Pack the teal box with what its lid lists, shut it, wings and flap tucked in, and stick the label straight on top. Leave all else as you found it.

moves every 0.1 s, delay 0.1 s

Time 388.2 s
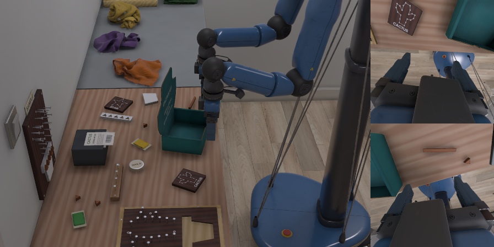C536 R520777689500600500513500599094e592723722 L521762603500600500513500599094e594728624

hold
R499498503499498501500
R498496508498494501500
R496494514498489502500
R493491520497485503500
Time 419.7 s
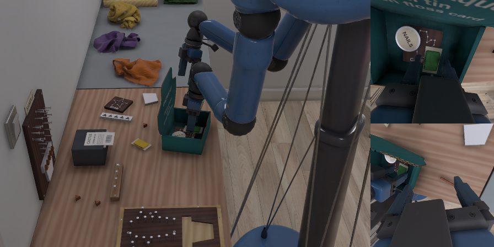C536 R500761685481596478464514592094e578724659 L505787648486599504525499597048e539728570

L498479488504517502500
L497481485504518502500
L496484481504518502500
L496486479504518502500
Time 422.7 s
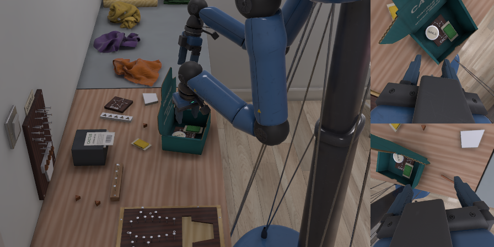C536 R500748685481596478464514592094e578711659 L499758617494594533590491542048e558715541

B497480522
B495469533
B495460542
B494455547
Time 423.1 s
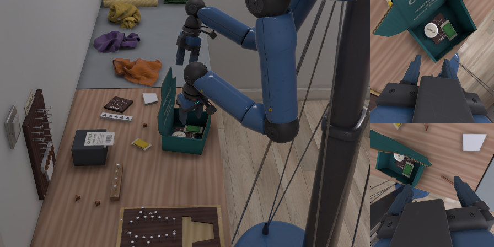C536 R499748684483596477457514589094e580711664 L504758617492594533587490549048e566715545

B494454549
B494458546
B495464540
B497473530
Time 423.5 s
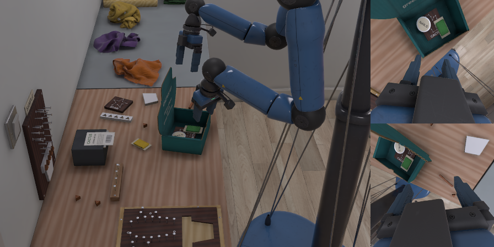C536 R500748687486596474444514582094e582711677 L515758620487594531579491561048e586715556

B498484519
hold
hold
hold
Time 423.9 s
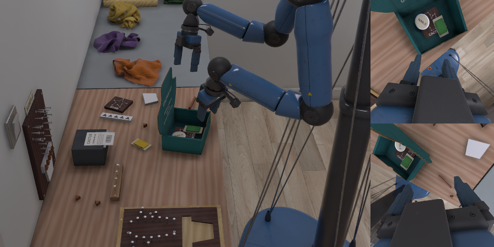C536 R499748687487596474441514579094e582711682 L517758621485594530576491564048e593715562

hold
hold
hold
hold
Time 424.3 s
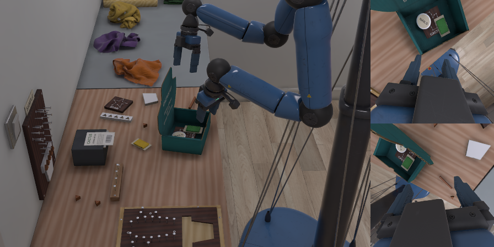C536 R499748686487596474441514579094e581711681 L516758620486594531576491564048e593715562

hold
L500500499
hold
R499500499500499500460 L498499498500501500470
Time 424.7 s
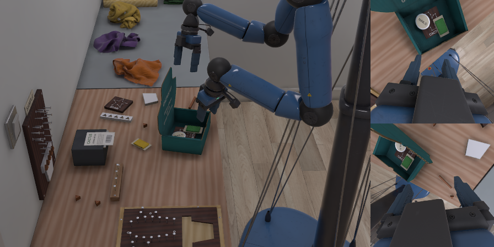C536 R499748686487596474441514579094e582711682 L517758620486594531576491564048e593715562

R495501498499496502460 L493498494501504501500
R491501497498493503460 L487498489501508502500
R490501496498489505460 L480497484502513502500
R490502495497486506460 L474495481503516502500
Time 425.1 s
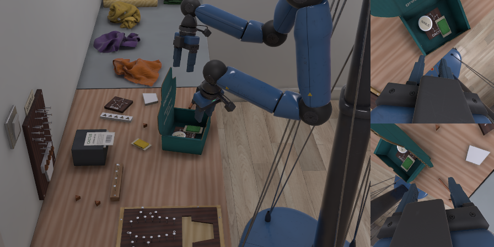C536 R496749685486595471432513572055e580710682 L511757616488593534583491555020e591715566

R491501495497485506463 L471494480503517503500
R493501495497485506500 L471494481502517503500
R495500496497485506500 L471495483502517503500
R496500497497485506500 L470494485503518503500
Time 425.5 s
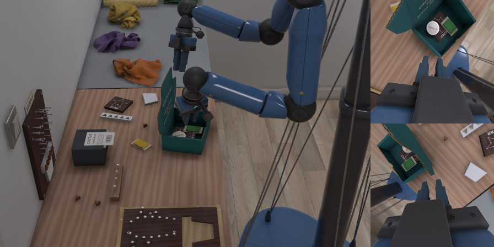C536 R493750683486592464418509557018e578710683 L500755608493591540594492534018e583717571

R496500497496484506500 L470494487503518503500
R496500497496484505500 L470494490503517503500
R496500497497485505500 L469494494503517503500
R497500497497487505500 L469493500503517503500
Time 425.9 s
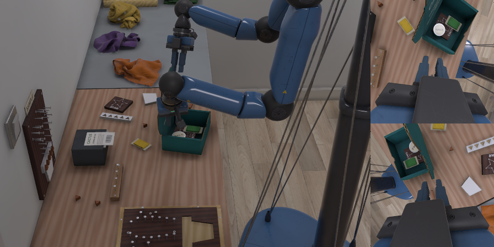C536 R491749681488588455405504532018e574708685 L485752603502589546600496504018e562716573

R498500498498490504500 L473493508503517502500
R499500499499493503500 L478494514502515502500
L486496515502512502500
L494498513502508502500
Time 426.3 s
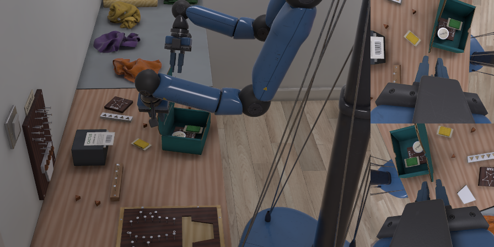C536 R490750680489587452402500522018e573707686 L475750607510587548599499483018e550713574

hold
L501499501
hold
L500500500
